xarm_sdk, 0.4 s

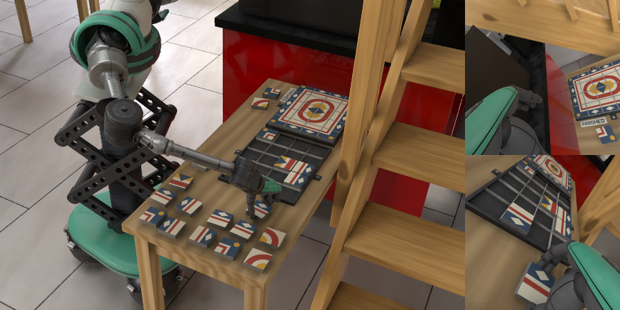R 530 -435 20, 1 0 -100, 46 89 0, 54, tips 15 11 125, 24 80 126, 7 80 125, -10 40 66, -22 39 60. L 478 275 382, 0 0 -100, -100 0 0, 96, tips 15 12 123, 21 -106 124, 4 -106 125, -13 -107 122, -28 -104 102. Camera 624 -1619 1081, -12 79 -60, 99 15 1
right.set_servo_cartesian([529.6, -435.4, 20.2, 179.7, 0.4, 152.3])
right.set_gripper_position(477)
right.move_thumb(14.6, 11.5, 124.6)
right.move_index(24.1, 80.3, 125.6)
right.move_middle(6.6, 80.3, 125.2)
right.move_ring(-10.2, 40.1, 66.2)
right.move_little(-21.7, 38.7, 59.6)
left.set_servo_cartesian([478.3, 275.3, 382.3, 179.9, -0.1, -90.0])
left.set_gripper_position(850)
left.move_thumb(15.1, 12.0, 123.1)
left.move_index(21.1, -105.7, 124.2)
left.move_middle(4.0, -106.2, 125.3)
left.move_ring(-12.5, -106.9, 121.5)
left.move_little(-28.1, -104.4, 102.2)

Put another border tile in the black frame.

right.set_servo_cartesian([529.7, -435.1, 33.1, 179.8, 0.4, 152.3])
right.set_gripper_position(308)
right.move_thumb(17.9, 53.4, 112.4)
right.move_index(22.0, 59.9, 121.5)
right.move_middle(6.1, 61.1, 119.1)
right.move_ring(-10.2, 40.2, 62.4)
right.move_little(-20.7, 38.8, 56.5)
left.set_servo_cartesian([478.3, 275.2, 382.2, 179.9, -0.1, -90.0])
